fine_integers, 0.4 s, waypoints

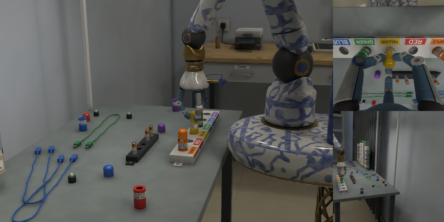R 353 -48 85, 0 -1 -100, 50 86 -1, 20, tips 0 -17 145, 16 10 144, -15 9 145. Base. Camera 61 1266 489, 27 -92 -28, -96 -28 -2
35318,-4799,8497,8211,30312,-195,1991,0,-1682,14466,1637,980,14429,-1534,933,14466,0,0,0

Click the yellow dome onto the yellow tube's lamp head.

35322,-4823,8527,8203,30262,-127,2124,0,1231,12668,-1865,-998,11645,1956,-1155,11582,-6,11,3
